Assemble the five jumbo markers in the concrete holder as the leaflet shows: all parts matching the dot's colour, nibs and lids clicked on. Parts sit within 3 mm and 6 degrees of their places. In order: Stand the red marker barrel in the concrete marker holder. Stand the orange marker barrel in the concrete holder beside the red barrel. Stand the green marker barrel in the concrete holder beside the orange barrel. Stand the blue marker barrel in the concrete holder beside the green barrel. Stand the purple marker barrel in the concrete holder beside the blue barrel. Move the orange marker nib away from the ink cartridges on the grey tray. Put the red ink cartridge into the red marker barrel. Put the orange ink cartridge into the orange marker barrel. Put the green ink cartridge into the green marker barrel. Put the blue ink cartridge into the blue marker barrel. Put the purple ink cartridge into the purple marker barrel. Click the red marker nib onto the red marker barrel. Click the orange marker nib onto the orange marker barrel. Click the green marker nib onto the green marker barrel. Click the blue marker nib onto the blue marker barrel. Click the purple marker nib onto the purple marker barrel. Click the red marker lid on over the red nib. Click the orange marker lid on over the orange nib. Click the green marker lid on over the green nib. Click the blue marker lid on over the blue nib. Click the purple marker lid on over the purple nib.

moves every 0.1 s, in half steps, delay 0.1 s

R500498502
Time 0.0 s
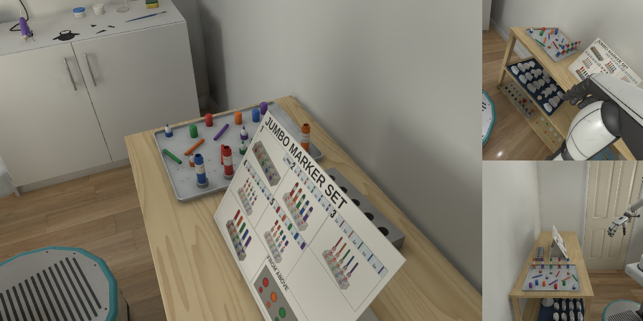C540 R364620333501600500579499561136t521485675i530648677m506649678r482650673l460647646e315522402

B502496500
B509487500
B517475500
B524464500
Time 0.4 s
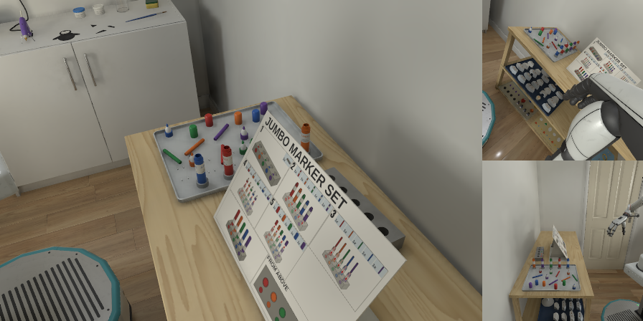C540 R368620331501600500579499561136t521484675i530648677m506649678r482650673l460647646e318522401

B529456499
B532452499
B531453500
B529456500
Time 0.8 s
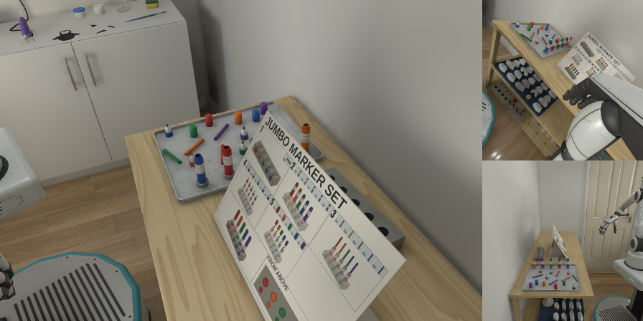C540 R390620324501600500579499561136t521484675i530648677m506649678r482650673l460647646e338522395

B523465500
B517474500
B509486500
hold
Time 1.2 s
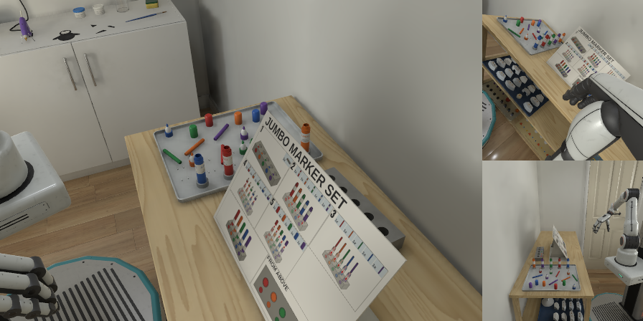C540 R406620318500600500579500561136t521484675i530648677m506649678r482650673l460647646e356522388

hold
hold
hold
hold
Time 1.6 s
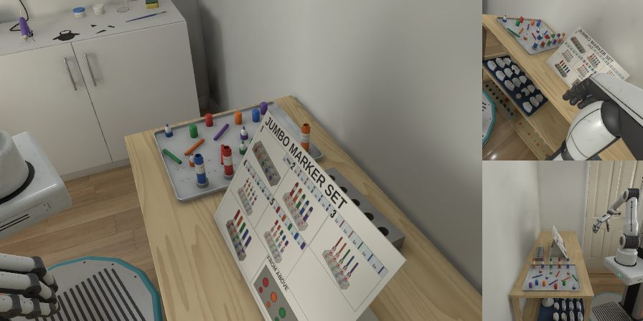C540 R406620318501600500579499561136t521484675i530648677m506649678r482650673l460647646e357522388

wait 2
Ri499500500m500497500
Ri497500500m500473498r500485502l500497502
Ri494500500m501438479r501441491l502469509
Ri493500499m502424446r502417458l509424494
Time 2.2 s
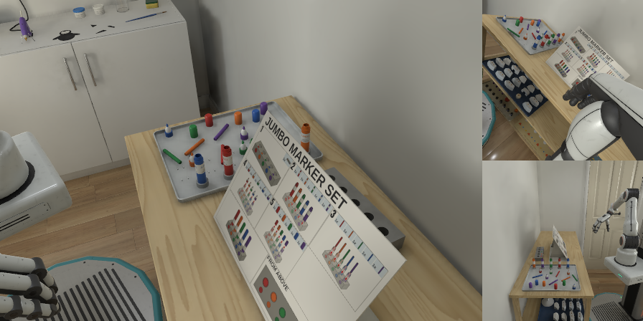C540 R406620318501600500579499561136t521485675i529648677m506641678r482646673l460646646e357522388

Rm503446439r503430425l510414454
Rm502478458r502469435l506446436
Rl501487452
Rm500498491r501500491l499502479
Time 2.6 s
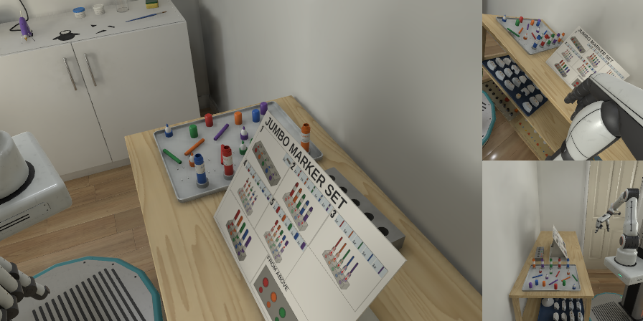C540 R406620318501600500580499561098t521484675i522643678m508563615r485556604l470553608e357522388

Ri500501500m500499493r501500497l501502491
R509496517t500506501i500496500m500500495
R521492540t500511501i500490500
R537492567t500513501i500488500
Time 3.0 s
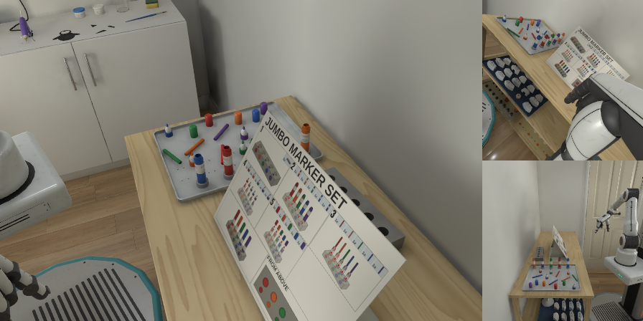C540 R406620319501600500579499561095t521486676i522642678m509562606r486557594l470556585e357522389

R548494586t500513500i500489499
R553496596t500512500i500488500
R555498596t500512500i500488500
R555500596t500513500i500487500
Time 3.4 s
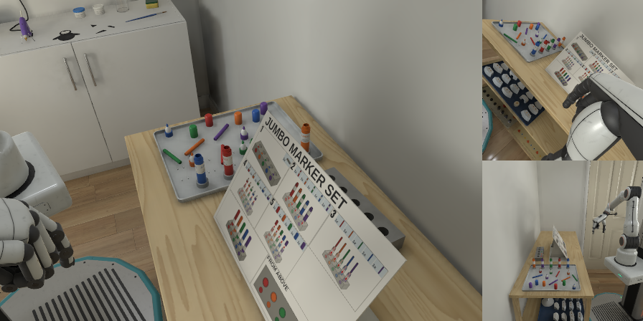C540 R416619336500600500579500561070t522503676i522626678m509562605r486557594l470556584e356518401

R555500598t500512500i500488500
R553502596t500511500i500488500
R553504596t500510500i500488500
R553504596t500510500i500488500
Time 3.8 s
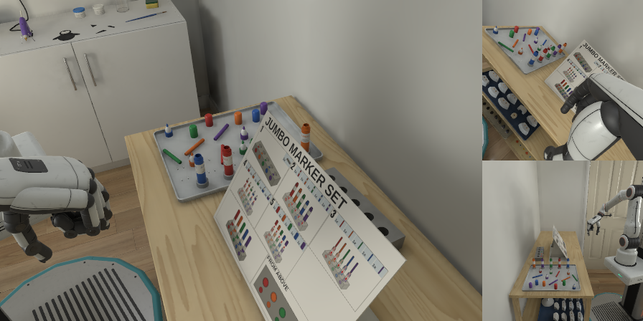C540 R428620356500600499579501561047t522518677i522610678m509562605r486557594l470556584e353516412

R555504596t499510500i499490500
R555506594t500510500i499496500
R555508596t500510500i499497500
R553508596t501508499i501489498m500500498r500501498l500500499
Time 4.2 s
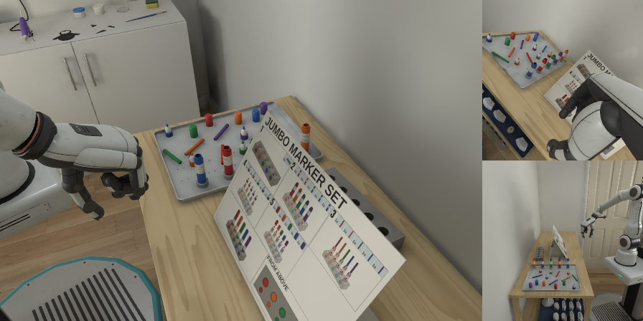C540 R440621377499600499579501561028t521530677i521598678m509562605r486557594l470556584e350516419

R553508594t500501500i500498500m500500501r499500500l500499500
R555510594t500502499i500497499m500500501
R555512594t501515497i502488497m500500498r500500498l501500498
R554514592t500501500i500502500m500501500r500500501l501500500
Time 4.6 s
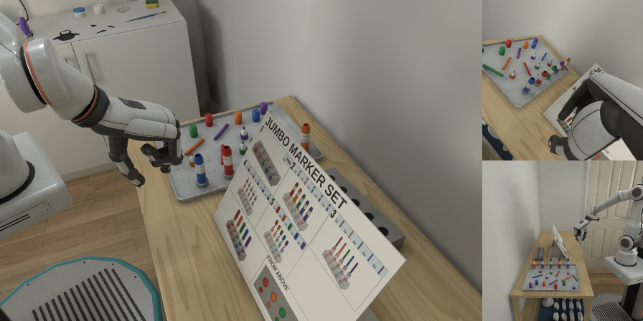C540 R452624398499600500579501561020t521536676i522594678m509562605r486557593l470555584e348516420

R553516594500500496500t500504500i500497500m500500499r500501499l501500499
R555518594t499492502i498509502m500500502r500500502l500500502
R555520594l500500501
R554524592
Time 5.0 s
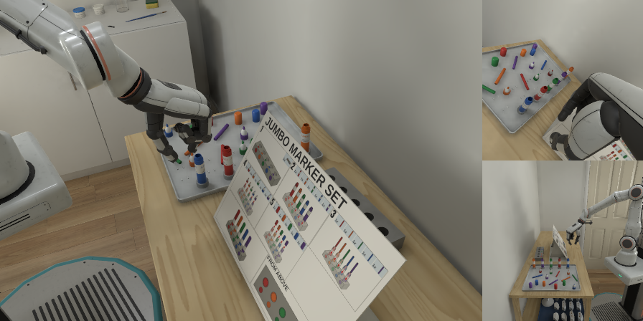C540 R463627418499600499579502561013t522542676i522590677m509562604r486557593l470555584e353516419

R554528592
R550534586
R548544584
R536546563
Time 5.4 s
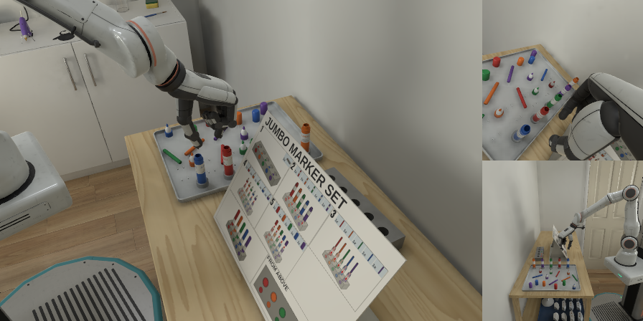C540 R475634438499600499579502561019t521538677i522595678m509562606r486557594l470555585e364517419

R521546540
R509532517
hold
hold
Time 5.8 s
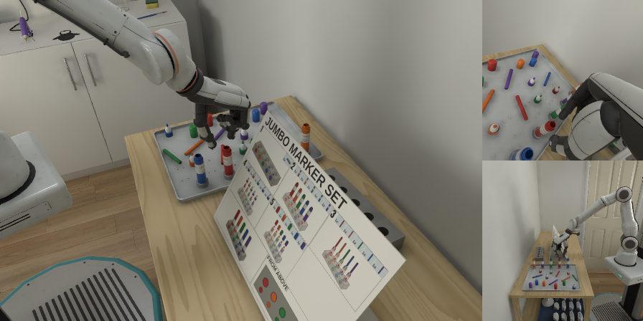C540 R480643448499600499579501561020t521538677i522595678m509562606r486557594l470555585e374519421

R500498498
R500500500
R502502502
R505512512
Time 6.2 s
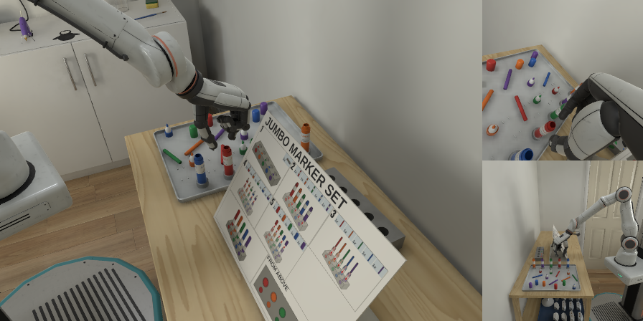C540 R481644448500600500579500561020t521538677i522595678m509562606r486557594l470555585e374519421

R509524519
R507536513
R502542504
R498538500
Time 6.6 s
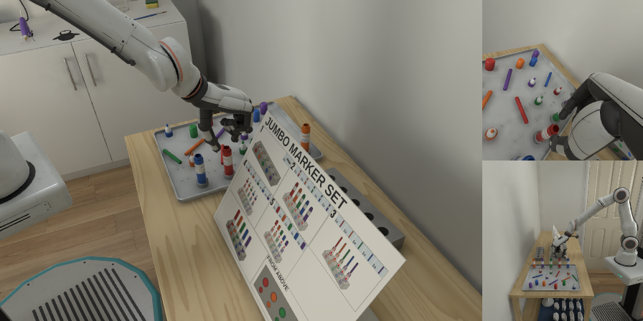C540 R482649451500600500579500561020t521538677i522595678m509562606r486557594l470555585e378521422

R496530498
R498514498
R498502500
hold
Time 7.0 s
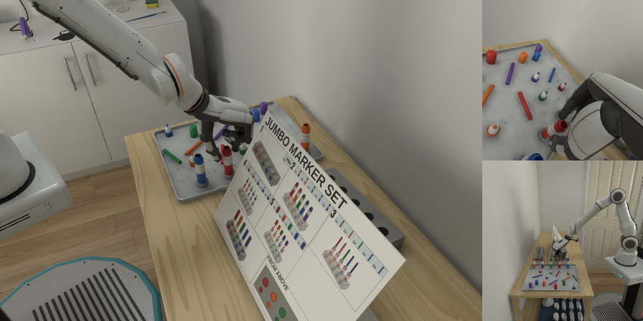C540 R482656450500600500579500561020t521538677i522595678m509562606r486557594l470555585e383522422

Rt500504500i499498500
Rt500506500i500496500
Rt500506500i500496500
Rt500505500i500495500
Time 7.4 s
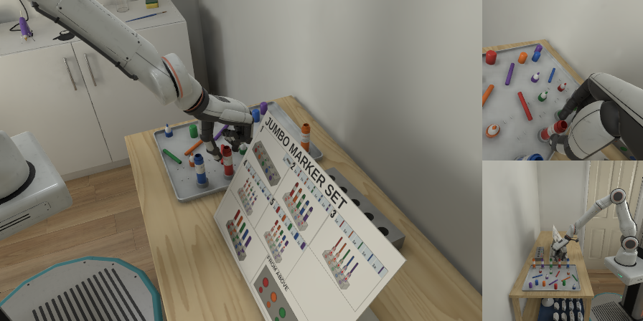C540 R482655451500600500579500561016t521541677i521593678m509562605r486557594l470555585e382522422

Rt500504500i500495500
Rt500504500i500495500
Rt500500499i500499500
Rt501505498i501495498m500500499r500500499l500500499
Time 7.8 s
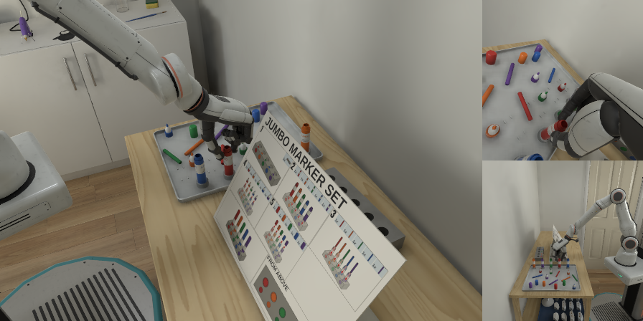C540 R482655451500600500579500561009t521545677i522589678m509562605r486557594l470555585e382522422

Rt501510497i502491497m500499495r500500496l501500496
Rt501512497i502488497l501501496
Rt501512497m500500495r500500496l502501496
Rm500500495r500500496l501501496
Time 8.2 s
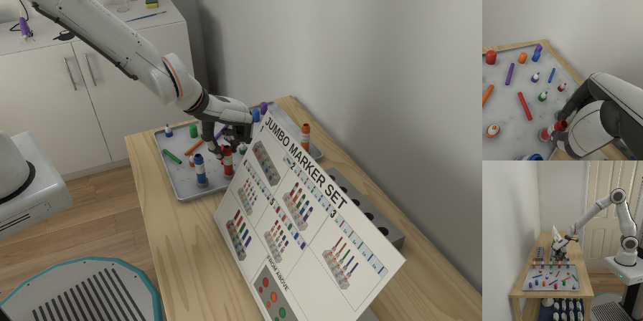C540 R482655451500600500579500561007t522546676i523587678m509561601r486557591l470556582e382522422

Rr500500496
Rm500500496r500501496l500500497
Rm500500496r500501496l500501497
hold
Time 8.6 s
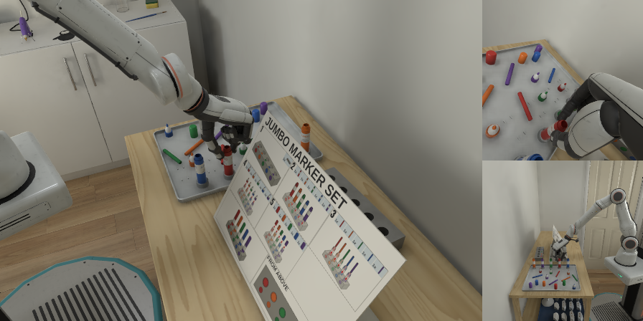C540 R482655451500600500579500561007t522546676i523587678m509562596r486557586l470557577e382522422

Rm500500496r499501496l500501497
hold
R498498500m500501497r499502498l500501498
hold
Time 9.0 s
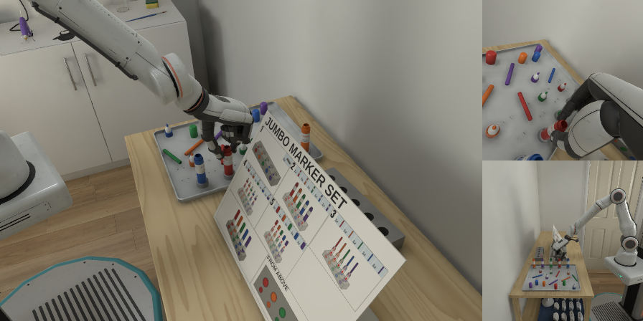C540 R482655451500600500579500561007t522546676i523587678m509562592r486558581l469558574e382522422

Rm500502498r500502499l500501499
hold
Rr500502499
R498486498t501513496i501488496
R498466498t502514496
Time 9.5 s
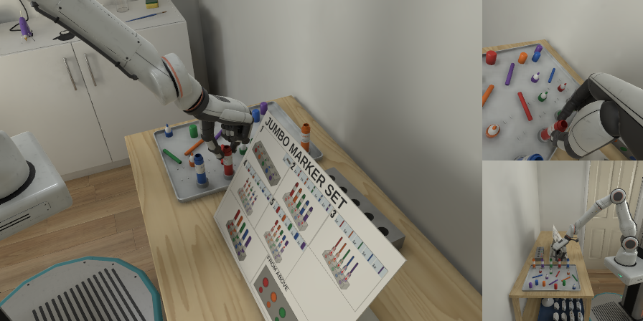C540 R482655451500600500579500561008t522546676i522587678m510564589r486561580l469559573e382522422

R500450500t502515496i502486496
R500444500
R504428500500502502500
R506410498
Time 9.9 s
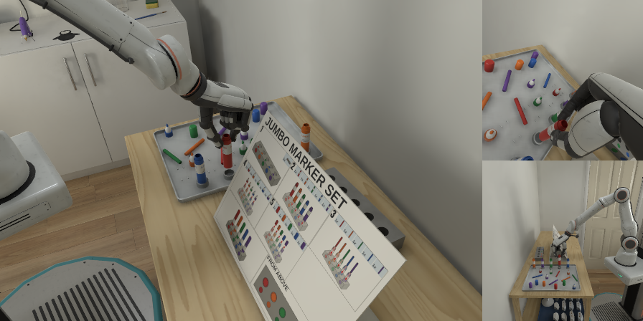C540 R482644450501600500579499561007t522547676i522587678m510564589r486561580l469559572e376520422

R516402495500510500500
R525406492500524500500
R537416491500532500500
R547430489500534500500
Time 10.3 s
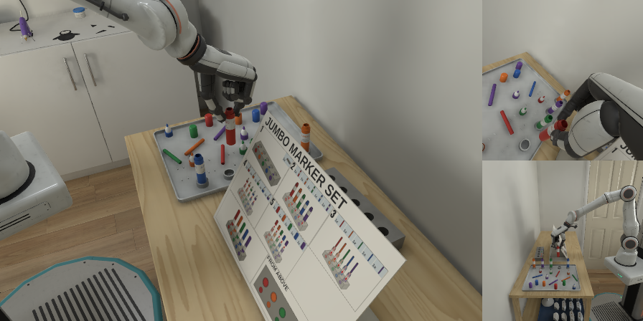C540 R486624449501600500586499551007t522547676i522587678m510564589r486561580l469559572e367518421

R557448486500536500500
R563468487498536500500
R567486485498536498500
R567498485498536498500
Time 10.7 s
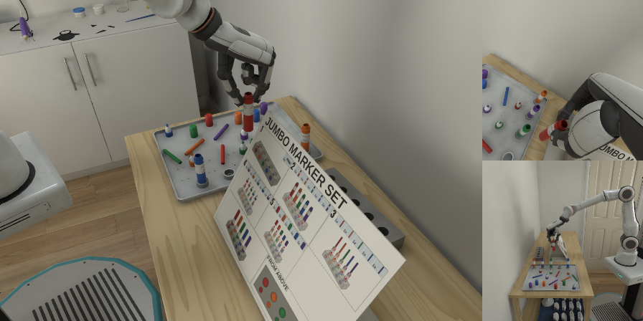C540 R499615446500600500597500526007t522547676i522587678m510564589r486561580l469559572e370518422

R563510485498536498500
R561518486498536496500
R559524486498536496500
R559526486496536498500
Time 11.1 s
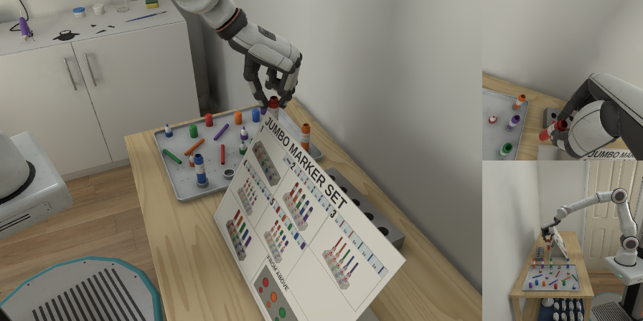C540 R513617443500600501600500498007t522547676i522587678m510564589r486561580l469559572e381522424

R557532486496536498500
R557536486498536496500
R557540486498536496500
R557540486496536498500
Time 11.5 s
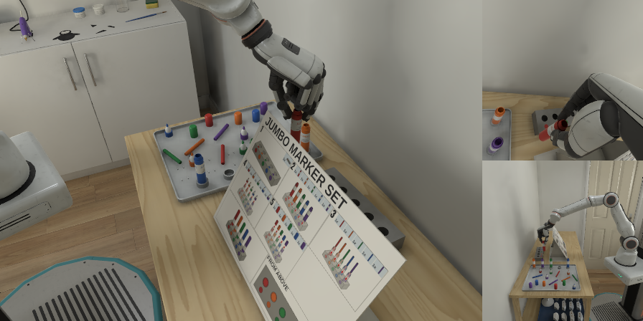C540 R526624440500600500596500471007t522547676i522587678m510564589r486561580l469559572e393528427

R561546484496536498500
R563552485498534498500
R559550486498530498500
R551544488498524498500t501513496i502485495
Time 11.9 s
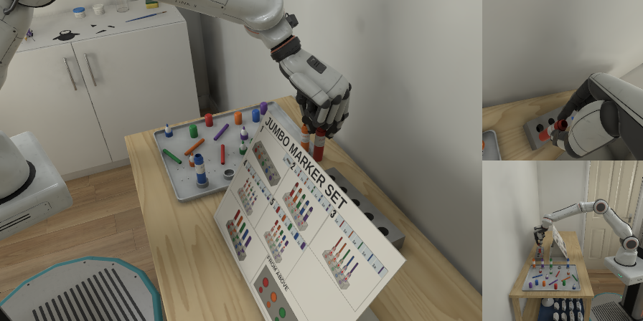C540 R540634436500600499585500447007t522547676i522587678m510564589r486561580l469559572e409540431

R533536490498516498500
R512528495
R502514500498502498500
R498506500
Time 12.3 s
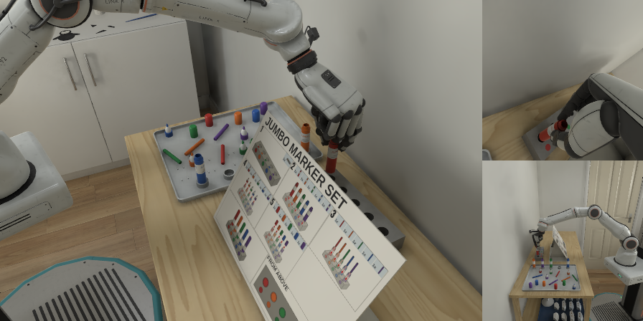C540 R546641435500600499579499439007t522547676i522587678m510564589r486561580l469559572e418550433

hold
hold
R498500500
R496510496
R494518494500500498500
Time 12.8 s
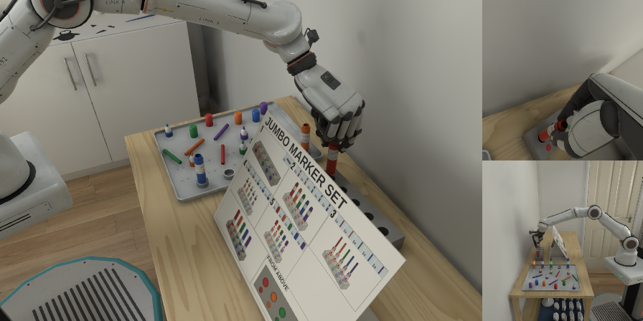C540 R546642435501600498579498439008t522547676i522587678m510564589r486561580l469559572e418551433

R496512494
hold
R498496500
hold
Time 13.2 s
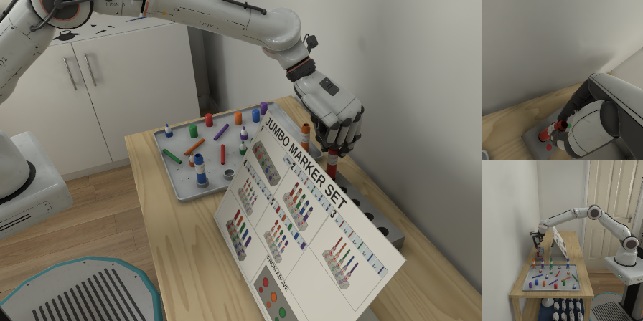C540 R546645434502600498579498439008t522547676i522587678m510564589r486561580l469559572e418551433

hold
R496504500
R496508500
R498510500
R498508500
